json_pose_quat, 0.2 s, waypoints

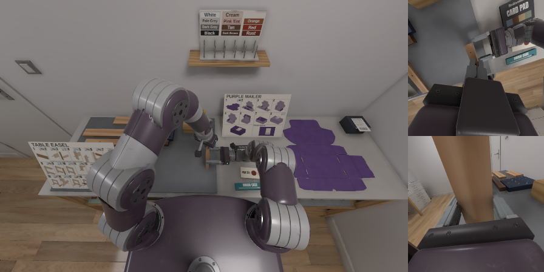R 431 -17 121, -1 100 1, 100 1 0, 70. L 418 -16 261, 21 -12 -97, -49 -87 0, 6. Base. Head 1 55. Camera 14 0 925, 57 1 -82, 1 -100 0
{"right": {"position": [0.431, -0.017, 0.121], "rotation": [0.504, -0.497, -0.499, -0.500], "gripper": 0.070}, "left": {"position": [0.418, -0.016, 0.261], "rotation": [0.032, 0.960, -0.252, 0.119], "gripper": 0.006}, "base": [0.000, 0.000, 0.000], "head": [0.012, 0.967]}

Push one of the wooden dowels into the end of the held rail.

{"right": {"position": [0.431, -0.017, 0.120], "rotation": [0.504, -0.501, -0.498, -0.497], "gripper": 0.060}, "left": {"position": [0.421, -0.016, 0.264], "gripper": 0.000}}
